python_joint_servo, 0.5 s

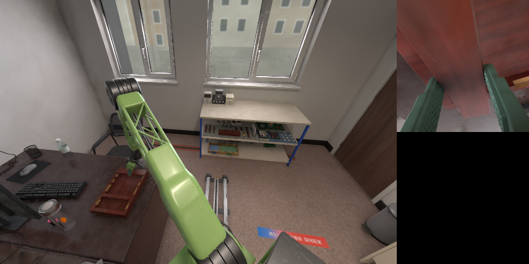R joints 7 58 108 -92 -19 50, 880 -28 83, 25 29 -92, -61 79 8, 47. Torso joints 801. Base. Camera 3 133 979, 58 -58 -58, -71 -71 0
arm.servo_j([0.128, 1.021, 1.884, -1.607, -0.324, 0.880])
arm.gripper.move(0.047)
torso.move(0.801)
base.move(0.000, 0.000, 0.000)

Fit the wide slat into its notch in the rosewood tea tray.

arm.servo_j([0.108, 1.080, 1.820, -1.638, -0.328, 0.936])
arm.gripper.move(0.038)
